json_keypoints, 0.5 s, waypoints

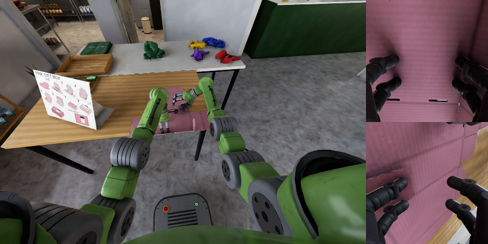R 716 -51 855, 21 64 -74, 8 74 66, 53, tips 18 -33 147, 18 35 147, -18 35 147, -18 -36 147. L 575 50 817, 0 0 -100, -100 -1 0, 76, tips 18 46 147, 18 -46 146, -18 -46 146, -18 46 146. Base. Camera 105 -10 1474, 59 -7 -80, -12 -99 0
{"right": {"points": [690.8, -127.9, 943.5, 713.2, -78.2, 830.6, 718.8, -24.1, 878.9], "thumb": [18.4, -33.4, 147.0], "index": [18.4, 35.3, 146.8], "middle": [-18.4, 35.3, 146.8], "ring": [-18.4, -35.9, 146.6]}, "left": {"points": [574.4, 49.9, 937.3, 526.8, 49.9, 817.2, 622.5, 51.0, 817.4], "thumb": [18.3, 45.9, 146.7], "index": [18.4, -45.7, 146.3], "middle": [-18.4, -45.9, 146.4], "ring": [-18.4, 46.2, 146.4]}, "base": [0.0, 0.0, 0.000]}

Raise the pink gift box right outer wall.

{"right": {"points": [688.4, -209.5, 985.1, 710.9, -160.5, 871.6, 716.7, -104.9, 921.5], "thumb": [18.4, -34.6, 146.1], "index": [18.4, 35.7, 146.8], "middle": [-18.4, 35.6, 146.8], "ring": [-18.4, -35.8, 146.5]}, "left": {"points": [572.2, 50.5, 925.6, 524.0, 50.2, 805.2, 621.9, 51.3, 805.9], "thumb": [18.0, 45.0, 146.2], "index": [18.4, -48.5, 146.6], "middle": [-18.4, -45.8, 146.3], "ring": [-18.4, 45.2, 148.4]}, "base": [-0.5, 0.2, 0.000]}
